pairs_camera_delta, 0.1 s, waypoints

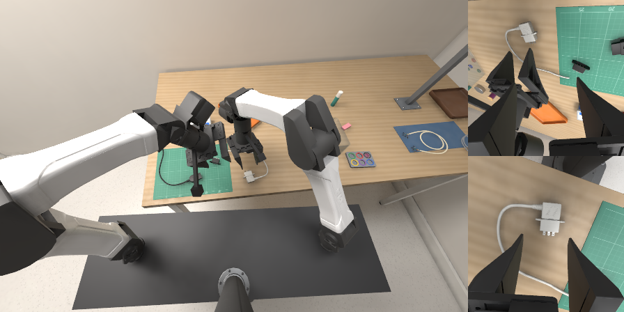R 57 31 692, 10 66 74, -95 29 -13, 56. L -50 21 578, 35 18 92, -92 25 30, 75. Camera 688, 0 -48 -87

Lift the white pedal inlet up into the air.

R: position x=-1 y=+1 z=+0 rotation rx=+0.2 ry=+0.0 rz=+0.2 | L: position x=+1 y=+1 z=+0 rotation rx=+0.1 ry=+0.0 rz=+0.0
